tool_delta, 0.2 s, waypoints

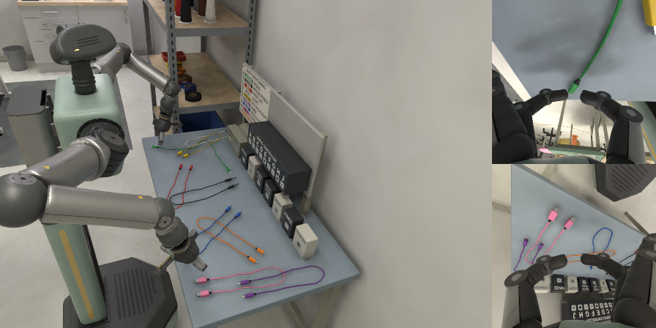R -102 863 667, 16 93 34, -81 -8 58, 18, tips 0 -19 129, 23 100 131, 0 17 130, -23 100 131. L -382 976 1507, -26 97 2, 21 8 -98, 16, tips 0 18 129, 23 -103 129, 0 -16 131, -23 -102 129. Base. Camera 1020, 4 59 81, 100 -8 0

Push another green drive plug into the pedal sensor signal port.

R500500500500500500501t500500500i500503497m500500500r500503497 L502503476499500497501t500500500i500500500m500500500r500500500 B500500500
